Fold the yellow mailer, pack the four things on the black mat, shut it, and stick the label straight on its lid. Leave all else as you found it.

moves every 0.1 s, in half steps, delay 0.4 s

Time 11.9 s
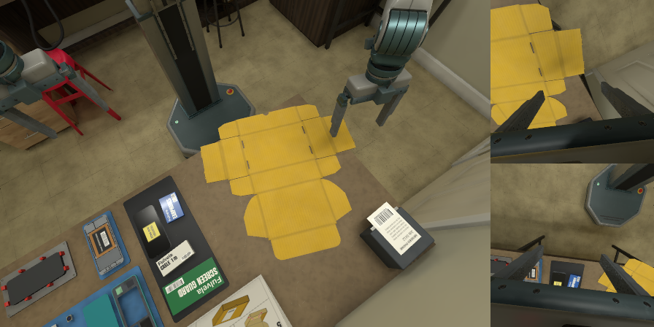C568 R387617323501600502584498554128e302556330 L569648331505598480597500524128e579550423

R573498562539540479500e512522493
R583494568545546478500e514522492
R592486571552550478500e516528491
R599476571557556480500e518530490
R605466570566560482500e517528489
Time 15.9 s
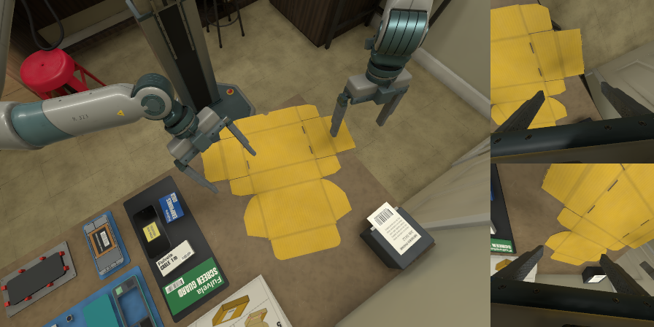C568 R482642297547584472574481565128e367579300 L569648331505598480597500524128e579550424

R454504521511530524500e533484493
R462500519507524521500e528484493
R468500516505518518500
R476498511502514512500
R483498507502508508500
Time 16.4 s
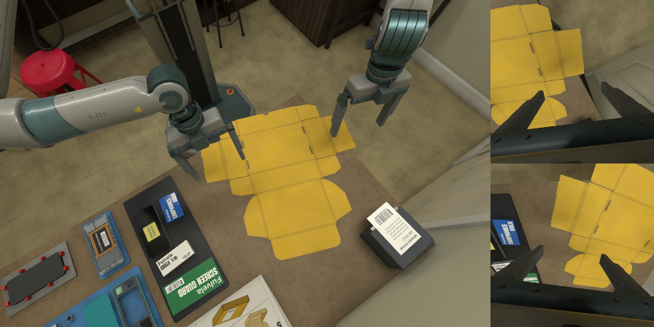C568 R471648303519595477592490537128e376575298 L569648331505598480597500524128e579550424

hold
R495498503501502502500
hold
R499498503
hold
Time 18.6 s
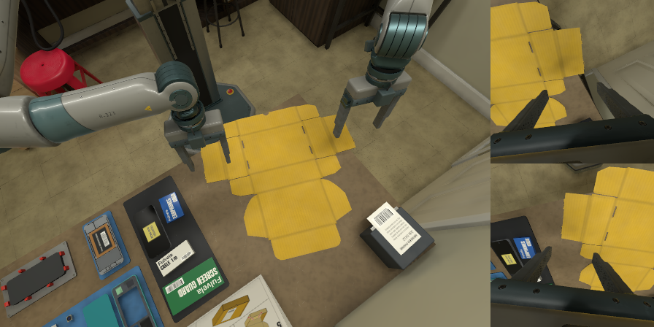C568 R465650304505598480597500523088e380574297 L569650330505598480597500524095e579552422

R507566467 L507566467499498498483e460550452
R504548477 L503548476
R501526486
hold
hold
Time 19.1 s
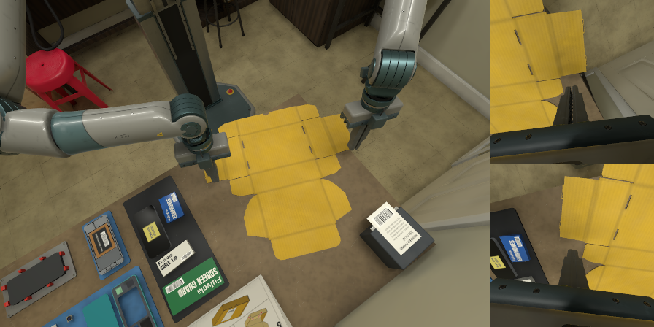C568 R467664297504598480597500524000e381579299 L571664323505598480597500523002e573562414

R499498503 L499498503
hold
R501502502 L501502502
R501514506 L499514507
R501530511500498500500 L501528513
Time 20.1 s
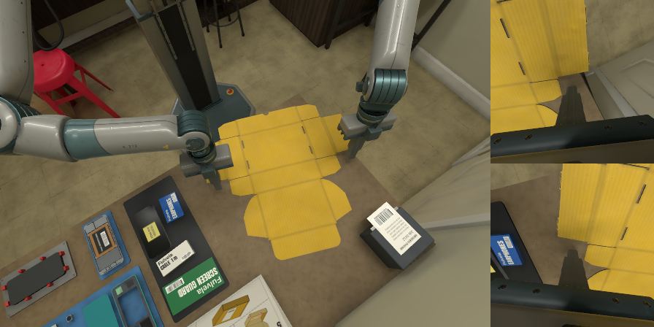C568 R467671294505598480597500524000e382583300 L572671320505598480597500524000e569567410

R491504509500482500500 L473504551500486500500e519492526
R488504511500476500500e488490495 L464502568500482500500e526486538
R483504511500472500500 L460502577501480502500e527486540
R482504512500470500500 L458502581501480502500
R479504512501470502500 L456502581501480502500
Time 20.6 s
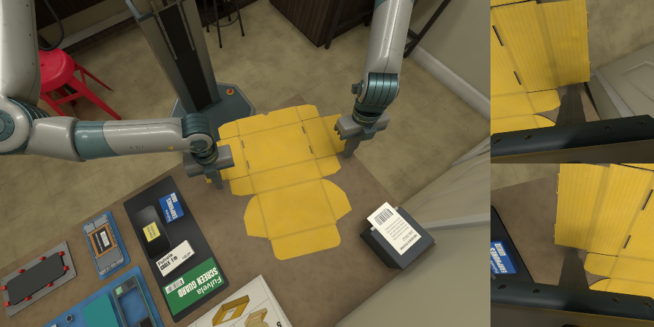C568 R468677296506598480597500526000e383586302 L571678324506598480597500525000e570570412

R479504512502470504500 L457502583503480501500
R479504512502472504500 L456502581504480503500
R482504512501478502500 L456502581503480501500
R483504514501484502500 L458502581504480503500e514506538
R483504514 L456502581504480503500e513504536
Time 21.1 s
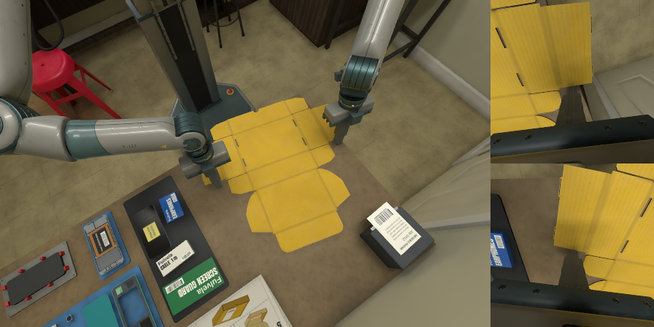C568 R467677298510598481591499541000e379584301 L566677335508598479593500536000e576567421

R484504516 L458502578504480503500e511504533
R485504518 L463502566
R485500515 L471498550
R494486506501500502500 L484484525
R503468494504504500500 L490464503500498500521
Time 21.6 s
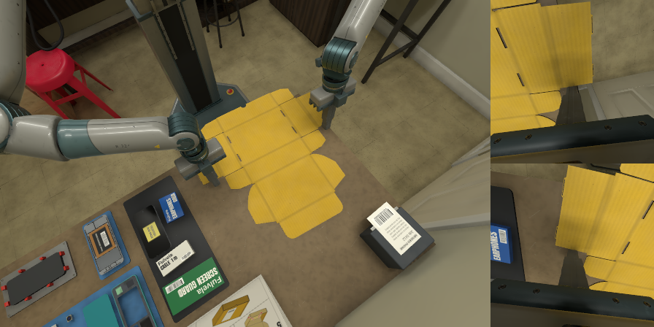C568 R464677299512598483584500555000e376583300 L557677352511597481587500550000e580567431

R514458483520522491500 L462446489490500494500
R520458478537542480500 L417442491479500487513
R521464477550558470500 L375452498468500479500e482534471
R522466478559566465500 L351462503463500475509
R522466478560568464500e448508510 L342476507460500474500
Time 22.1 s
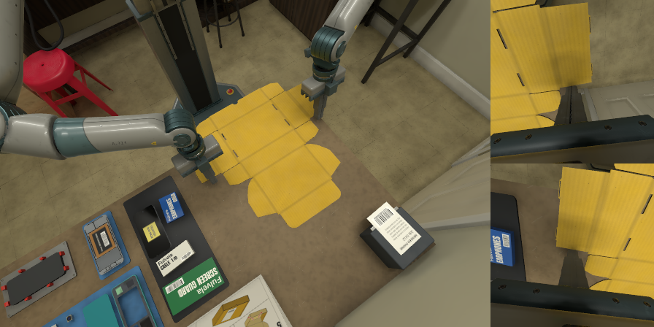C568 R462676301512598483583499555000e375582300 L552676360512598482583500555016e581567435

R522468478563566465500e453516514 L337484508458500473508
R524474478567564468500e466524517 L340492508456500474500
R525478479570562470500 L339496507456500474504
R526486481574558473500 L339506502459500475500e359642411
R524490482578554475500 L341516497459500475500e341638414
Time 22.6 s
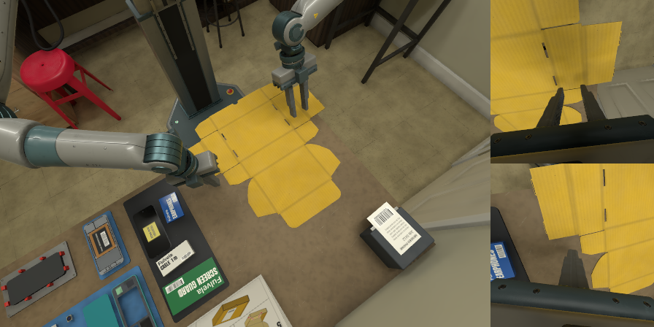C568 R467669297527596507594472519000e367582301 L531667360524591466583499555038e577574430

R524492485580550476500 L343526489461500476500e327628422
R524494485582550475500 L353534483462500477500e330620448
R525494486582550475500 L392526487472500483500e374588474
R526496485582550475500 L437516494
R526494485582548475500
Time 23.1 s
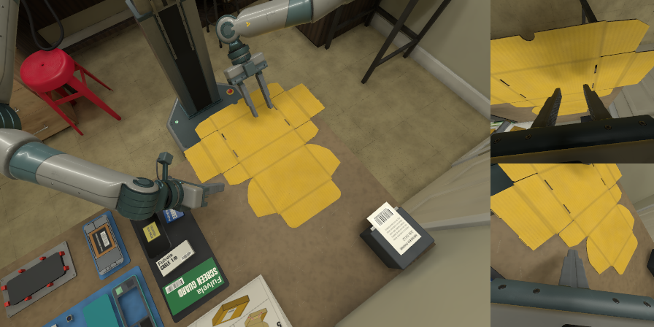C568 R471666292552579533584460464000e362588305 L500668360538573443583499555050e555600413

R525496486579546477500
R518496490558534484500
hold
L499498503
hold
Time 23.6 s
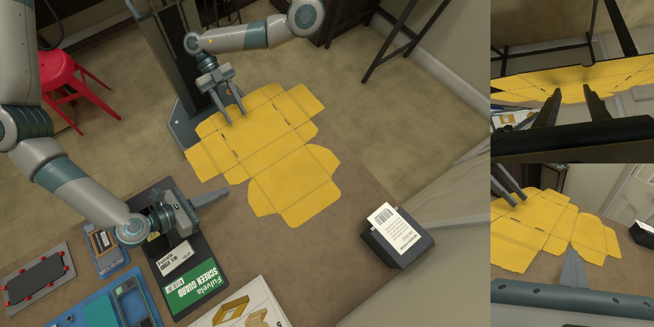C568 R476665289576545547560482422000e367602311 L480673357546557432583500556050e532616406

hold
hold
R501498502500500500500
hold
L501500502
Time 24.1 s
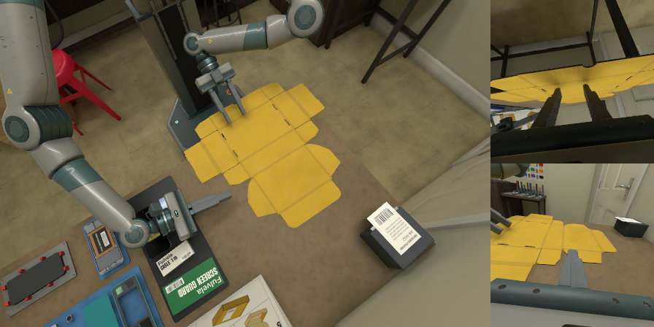C568 R478665287585528545546500411000e370608316 L480673357545557432583500555050e532616406

L503500501
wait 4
R509500509 L503510505e503512519
R518500513 L506522506e504524537
R518500513 L506534503e506536552
R517500511 L507536501e502536554
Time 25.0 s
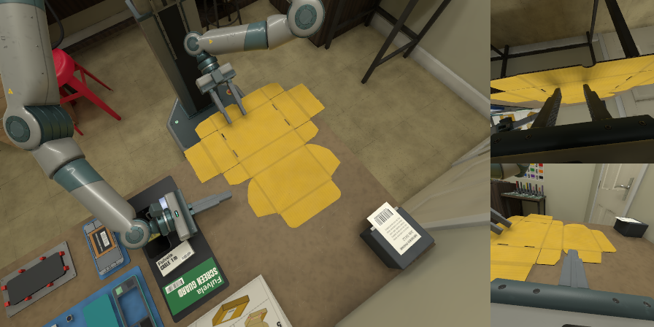C568 R478665287585528545546500411000e371608316 L480673357545557432583500555050e532616407

R533508518 L504530500e502528540
R556518531
R579526543
R589528549
R592528550
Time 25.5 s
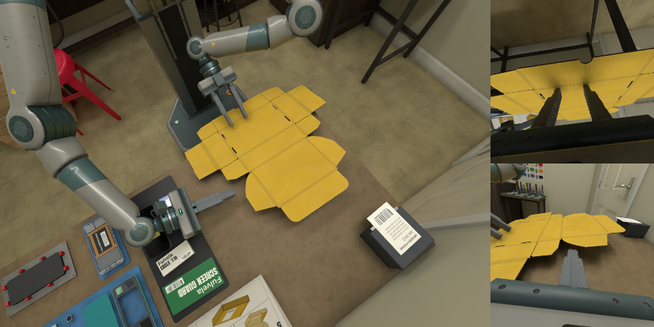C568 R481665289585528544546500411000e372609316 L481678357545557432583500555050e532620413

R585528547 L501498502
R563520536e554512511 L498488505
R537510521e532504505 L498474501
Re516498500 L503460464493500495500
L509450422485500490500
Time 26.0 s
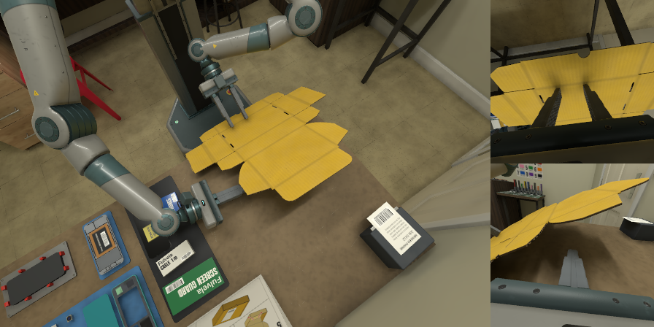C568 R496671296585527545547500412000e382613319 L481679357545557432583500555050e532622416

L515452382478500485500e481468442
L513460371475500484500e474470441
L513486399480500488500e477482458
L509514438e482496480
L506536474e487508498
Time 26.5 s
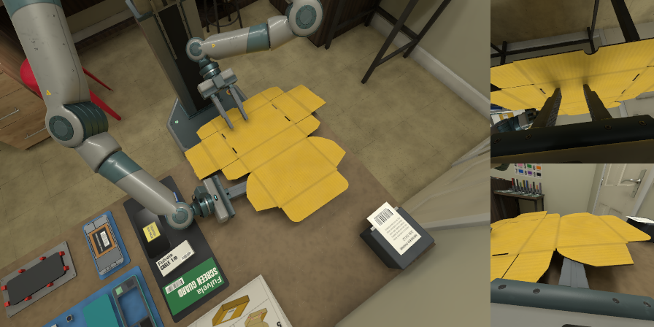C568 R502673300585528545546500411000e388614320 L482673351547553429583500555050e532621413

R500490504 L504542491e489512506
R506462503499492494500 L504536500
R512426505496484489500
R504400516483476482500 L503522505
R490392535470474478500
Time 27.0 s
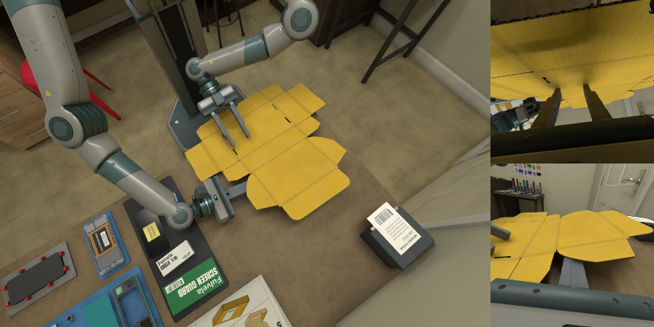C568 R502673300585528545546500411000e388614320 L484673334550542424583500556050e528618406

R469400556454474471500e412478482 L500520509505500502500
R456412573442476461500e391488494
R444432586432476455500
R439454596427476451500
R438476598424476449500
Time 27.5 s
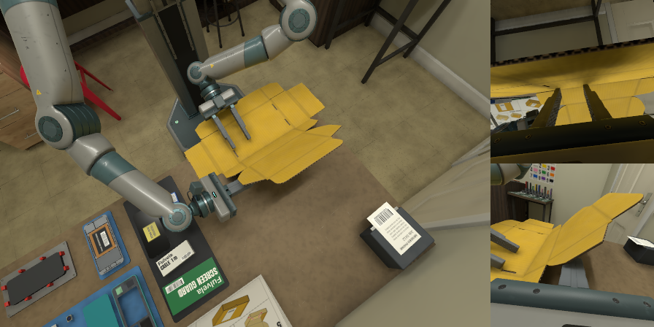C568 R502659302582525552556486418000e386611317 L485675334551540423583501555050e527619406

R438496598423474447500
R439516596421474448500
R439534593421474448500
R442550589425476450500e438540566
R445562583435480456500e447540566
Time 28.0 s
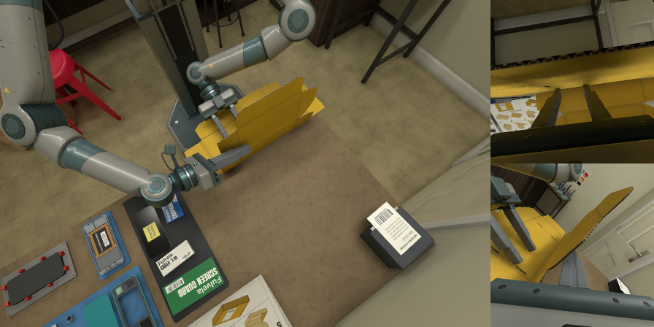C568 R491648319581525553555436446000e364611319 L484675334551539423583500555050e527619406

R462550560456486470500
R478530535475492484500
R488518520
hold
hold
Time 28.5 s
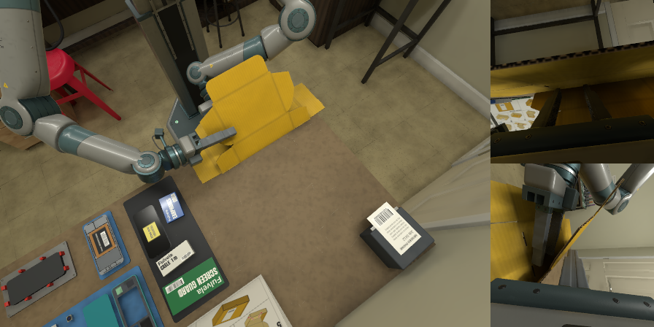C568 R480655336581524553532405494000e350618331 L484675334551539423583500555050e527619406

hold
hold
hold
hold
hold
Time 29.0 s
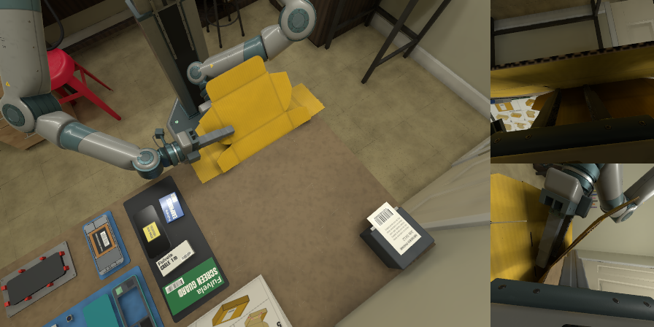C568 R479657338582523552526403502000e347621334 L484675334551539423583500555050e527619406

R514482481473488497500
R536458446446480489500
R561448407422472484500
R578458381413468484500
R585486373419468485500
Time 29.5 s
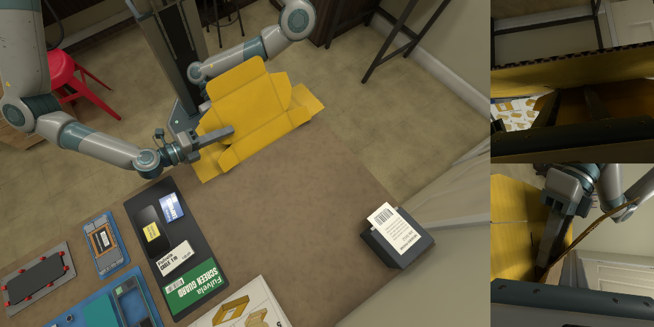C568 R479657338582523552526403502000e347621334 L484675334551539423583500555050e527619406

R586514375425468489500e633464438 L505516509
R583540377435472490500e641468449 L509500513511500508500
R575552383441472492500 L520486519520500512517
R542550415448472492500 L535482526536500524500
R505542451450472491500 L546480534552500533528e596440516
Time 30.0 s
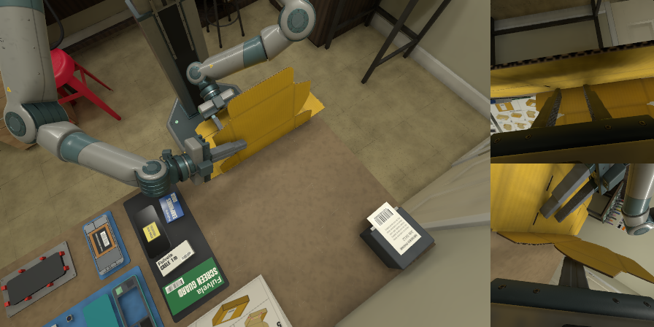C568 R490651319576541551510415552000e361615323 L484675334551539423583500555050e527619406

R471534481454470491500 L550484541564500542500e607428521
R456530495455470488500 L547488545569500546514e606420522
R452530499457468489500 L544496547573500549500e597422522
R452532499457468489500 L540502544573500549513e584426520
R453532498457468489500 L534508545574500551500e566436516
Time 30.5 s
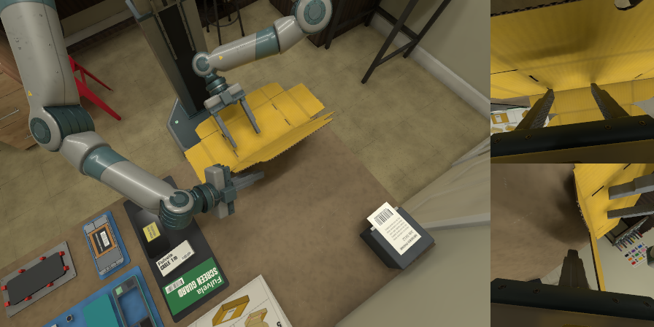C568 R500660301569554548492440580000e383610316 L490673337545560434583499556084e536614408

R453532498457466489500 L530512545573500549507e550446511
R452530499457466487500 L522518540564500545500e532464508
R452530499458466487500 L517524534553498537500e517480502
R452530499458466487500 L510530522534498525500
R453528498460468490500 L504530511
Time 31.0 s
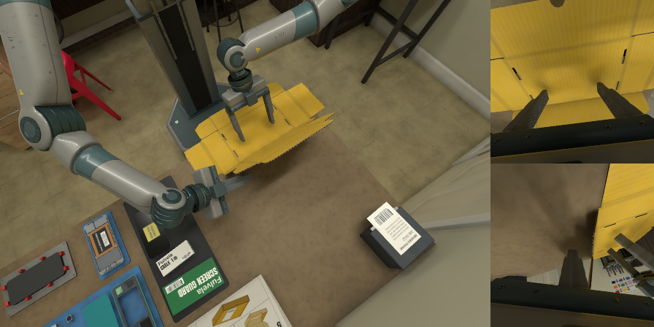C568 R491666300564563545469467589000e378609316 L499673346520594472583499555118e553600412

R466520501471478493500 L501522506
R480510502482488496500 L501518506503500501500
hold
hold
hold
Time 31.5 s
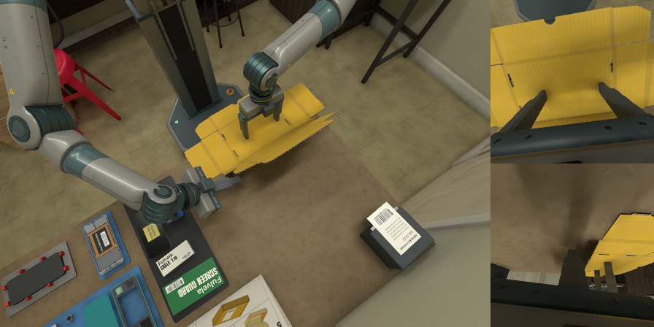C568 R483672300560569541449493586000e371609316 L501677350501600499583500555117e558596413

hold
hold
hold
R503498501
hold
R503500501
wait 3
R487492521499498503500
R473486542497498506500
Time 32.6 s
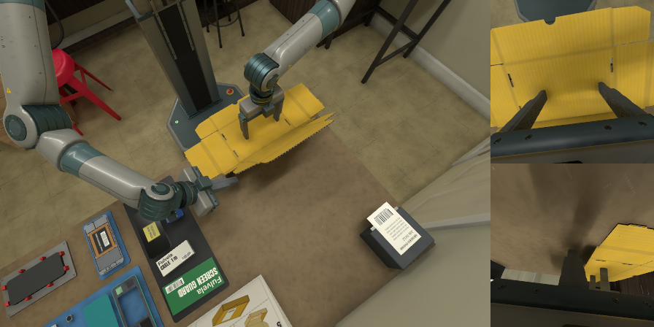C568 R480673300559571539445500583000e369609317 L501677350500600500583500555117e557596412

R461478562
R463472573
R476472580496500500500
R490476585494502497500
R511482585486504496500
R529488585482506496500
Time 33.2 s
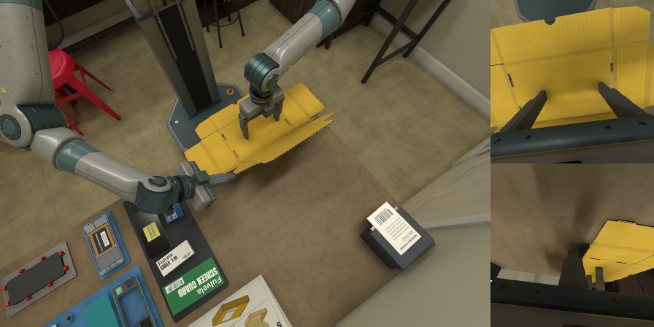C568 R477672304557573538444500583000e364609317 L501677350500600500583500555117e557596412

R546498575476506497500
R561508565472508499500
R571518545470508500500
R577524528470510500500
R573526508473510501500
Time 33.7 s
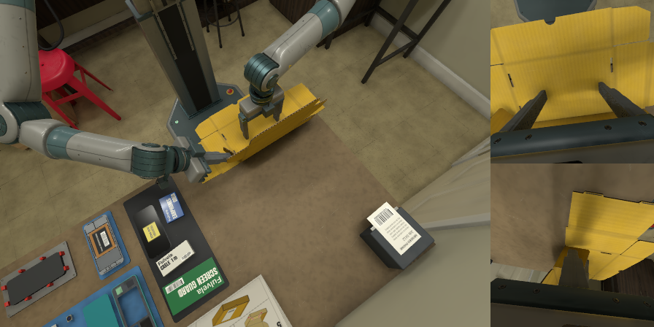C568 R476668320559575532446506584000e355609320 L501677350500600500583500555117e557596412

R562526493478508501500
R542518488485506502500
R516508491494502501500
R466488496511496499500
R418470500529490498500
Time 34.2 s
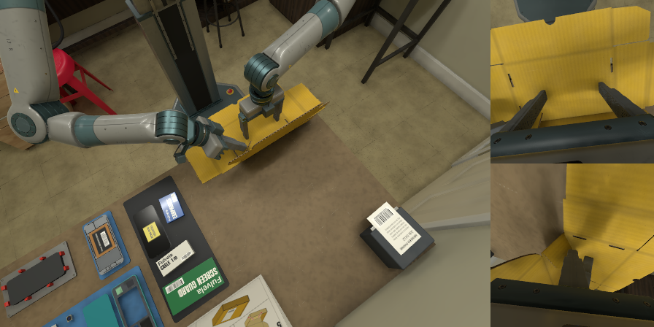C568 R488671328560579514451522584000e363617324 L501677350500600500583500555117e557596412

R381462500539488497500
R371464510541488496500
R372476534537490496500
R383486560530496497500
R397498587523510496500
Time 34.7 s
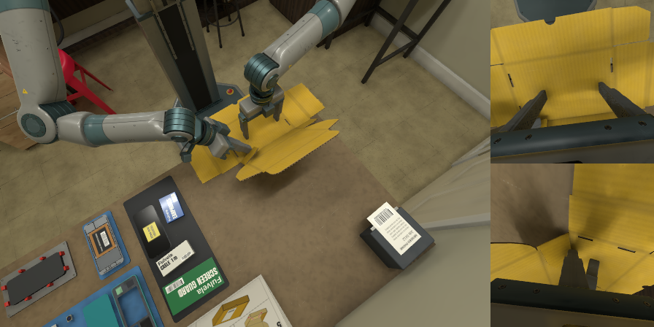C568 R489672327559579513451523584000e364617324 L501677350500600500583500555117e557596412

R415502599519526497500
R439506600514544497500
R461504595510558497500
R479504590507566496500
R490500581506570494500
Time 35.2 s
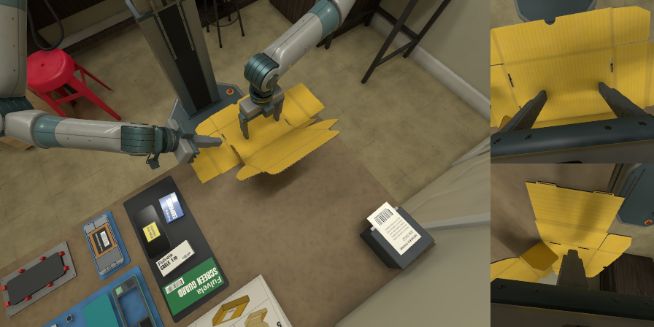C568 R465668334560573533448505585000e341607324 L501677350500600500583500555117e557596412

R494500576503574494500
R497500573503578494500e482612736
R494502572503582496500
R497508568503584496500e526594794
R499518569504584498500e551572808
